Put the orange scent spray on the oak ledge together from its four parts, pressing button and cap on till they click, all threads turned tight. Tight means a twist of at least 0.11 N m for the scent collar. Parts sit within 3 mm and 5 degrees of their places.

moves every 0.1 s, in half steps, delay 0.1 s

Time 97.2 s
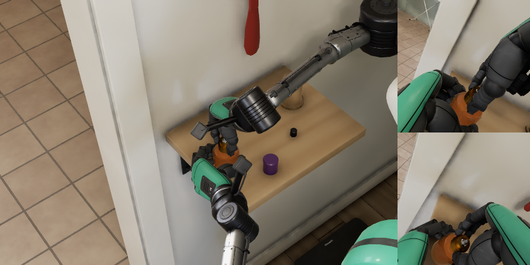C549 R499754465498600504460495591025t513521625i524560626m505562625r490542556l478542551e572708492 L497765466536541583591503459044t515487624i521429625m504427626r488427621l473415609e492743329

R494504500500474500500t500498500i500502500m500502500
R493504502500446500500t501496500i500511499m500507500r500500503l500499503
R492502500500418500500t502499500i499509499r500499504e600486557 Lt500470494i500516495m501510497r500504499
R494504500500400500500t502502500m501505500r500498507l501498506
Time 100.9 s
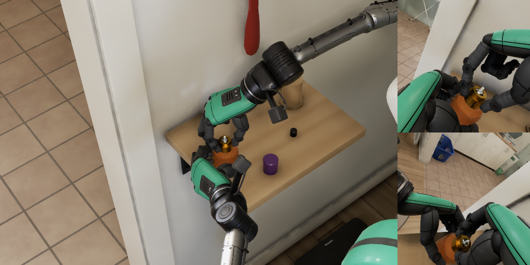C549 R498754463495600500400495491021t510524624i523558625m505561625r490541558l479540552e595706504 L497765466537542583591504458044t515487624i521429625m504427626r487427621l472417610e491742329

L497506500
Rt512533488r500501499l500501499 Ll497501500
R496506502499506499500
R496506504499520499500
R496506507500528497500
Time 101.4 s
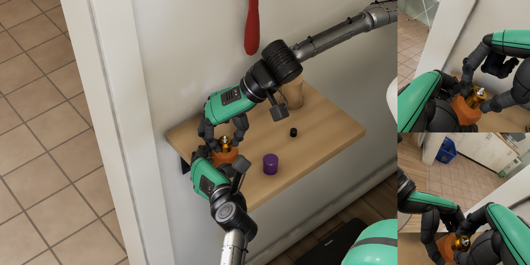C549 R498755464495600500400495495021t511524624i523558625m505560625r490542556l478541551e595706504 L497765466537542583591503458044t515487624i521429625m504427626r487427621l472417609e491742329

R496506504501520499500
hold
hold
R496508504t512529491i498486495m500487494r499501500
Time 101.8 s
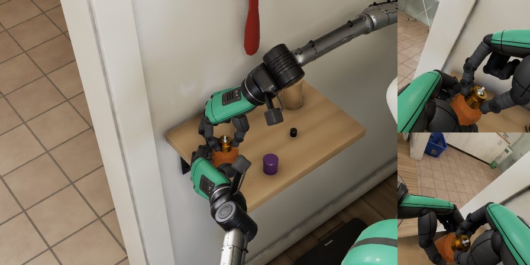C549 R498755464496600501400496503021t511524624i523558625m505561625r490542556l478542551e595706504 L497765466537542583591503458044t514487624i521429625m504427626r487427621l472417609e491742329

Rt505512498i499494498m500494498r500501500
Rt500499500i499500500m499500500r500499500
R496504502t500499500i499501500m499501500r500499500 L496506499l497502500
R496492502t501499500i499502500m500502500 L496508499
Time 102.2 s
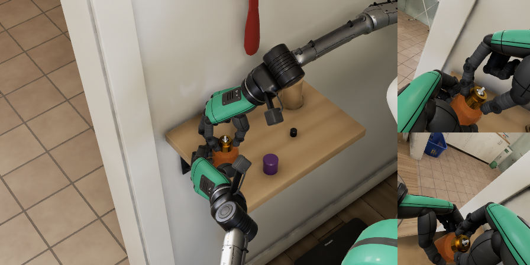C549 R498755464496600501400496503024t510522624i524560626m505562626r490542556l478542551e595706504 L497765466537542583591503458044t515487624i521429625m504427626r487427621l472417609e491742329

R497478503t501498500i499501500m500502500
R507460507t501496499i499503499m500505499 L497508500
R523454513500498500500t502494500i500512499m500510500r500498503l500499501 L497508500r501504500l497503501
R549472529t503498500i501512499m501508500r500499506l501498505e604482523
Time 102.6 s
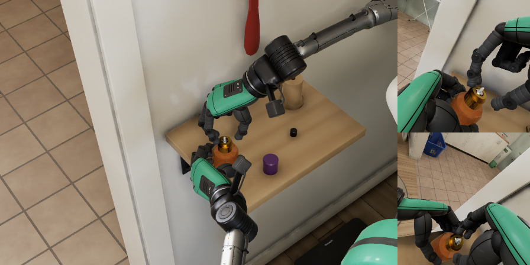C549 R500749465496600501400496504031t511519624i523564626m505566625r490541556l478541551e595704504 L497765466536542583591504459044t515487624i521429625m504427625r487427621l473418609e492742329

R571500544t503502501i501507500l500499504
R584526550i500501500r500500503l501499506 Lr500505499l497500500
R586540549499498499500i500499500r500500502
R581550548r500500502l501499504
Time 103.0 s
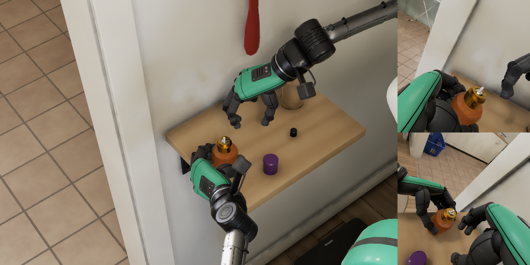C549 R515749474495600501400495503039t514520625i523574625m506572625r490540562l479539557e611703508 L497765466536542583591504459044t515487624i521429625m504427625r488427622l473418609e492742329

R577554546500498500500t501501500r500500502l500500502 L497508500
R570556542r500500502
R561552537r500500502
R544546527499498499500
